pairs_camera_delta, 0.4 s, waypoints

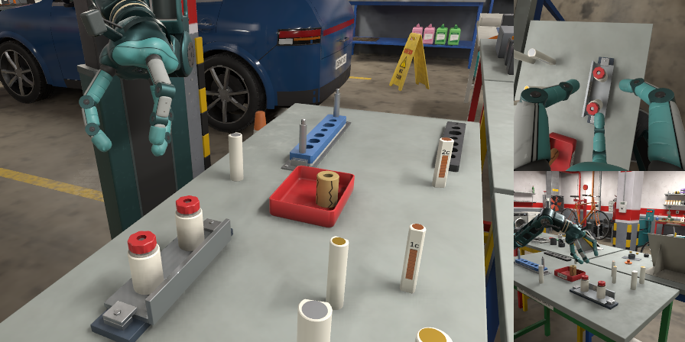R -152 -41 550, 4 99 -12, -66 12 74, 70, tips 0 -43 152, 37 22 152, -37 21 152. Base. Camera 1246, -2 -91 -42

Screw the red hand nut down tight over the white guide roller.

position x=+0 y=-3 z=+1 rotation rx=-1.3 ry=-1.3 rz=-0.3 grip=+1 thumb thumb_x=+0 thumb_y=+0 thumb_z=+0 index index_x=+0 index_y=+0 index_z=+0 middle middle_x=+0 middle_y=+0 middle_z=+0 | base forward=+0 left=+0 turn_left=+0.0
